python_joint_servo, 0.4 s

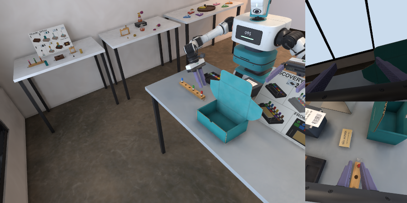R joints 74 12 -58 67 -97 91 -46, 547 17 98, -5 45 -89, 100 9 -1, 26. L joints -7 52 49 131 -120 67 4, 481 472 308, 97 3 -23, 0 -99 -12, 128. Torso joints 342. Base. Camera 1302 870 875, -31 -72 -61, -86 49 -14
right.servo_j([1.287, 0.215, -1.004, 1.172, -1.687, 1.591, -0.799])
right.gripper.move(0.026)
left.servo_j([-0.119, 0.902, 0.849, 2.280, -2.100, 1.163, 0.070])
left.gripper.move(0.128)
torso.move(0.342)
base.move(0.000, 0.000, 0.000)

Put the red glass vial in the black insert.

right.servo_j([1.240, 0.189, -1.039, 1.100, -1.729, 1.512, -0.858])
left.servo_j([-0.119, 0.901, 0.850, 2.279, -2.098, 1.162, 0.067])
